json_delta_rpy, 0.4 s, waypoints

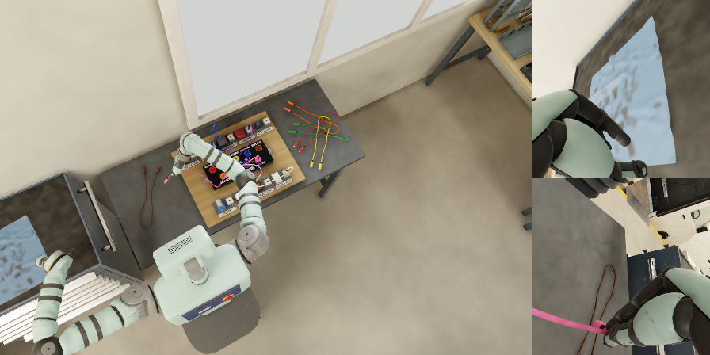R 540 -94 976, 28 24 -93, -67 75 -1, 0, tips 9 35 106, 14 44 106, 6 37 57. L 360 500 1062, -16 20 -97, -77 -64 0, 10, tips 13 -24 104, 13 -56 105, 5 -36 62. Base. Camera -149 -45 2694, 26 -22 -94, -48 -88 7

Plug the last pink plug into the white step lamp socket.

{"right": {"position": {"x": -41.2, "y": 61.1, "z": -7.4}, "rotation": {"roll": 0.3, "pitch": 0.2, "yaw": 0.1}, "thumb": {"thumb_x": 4.0, "thumb_y": 11.0, "thumb_z": -3.0}, "index": {"index_x": 2.0, "index_y": -8.0, "index_z": -3.0}, "middle": {"middle_x": 0.0, "middle_y": -0.1, "middle_z": -0.3}}, "left": {"position": {"x": 0.0, "y": 0.0, "z": -0.1}, "thumb": {"thumb_x": -0.2, "thumb_y": 0.2, "thumb_z": 0.0}, "index": {"index_x": -0.1, "index_y": 0.3, "index_z": 0.0}, "middle": {"middle_x": 0.0, "middle_y": -0.1, "middle_z": 0.2}}, "base": {"forward": 0.0, "left": -0.1, "turn_left": 0.0}}
